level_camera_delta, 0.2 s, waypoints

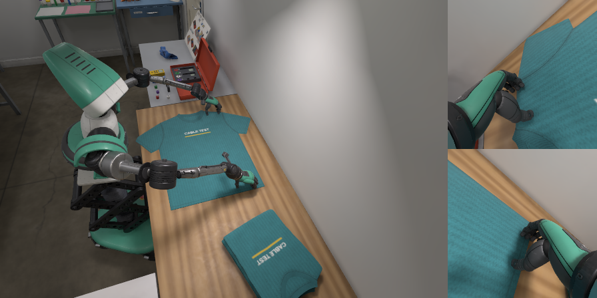R 147 1077 726, -1 100 0, 95 1 30, 60, tips 15 10 125, 21 84 125, 4 85 125, -12 86 122, -28 87 109. L -33 1074 1295, 0 100 2, -95 0 -30, 60, tips 15 -10 125, 21 -84 125, 4 -84 125, -12 -85 121, -27 -84 111. Base. Camera 1100, 3 74 67, 100 -4 0

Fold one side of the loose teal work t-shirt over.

R500503500500500500501t500500500i500500499m500500500r500500500 L500503499500500500501t500500500i500500500m500500500r500500500l499497498 B500500500
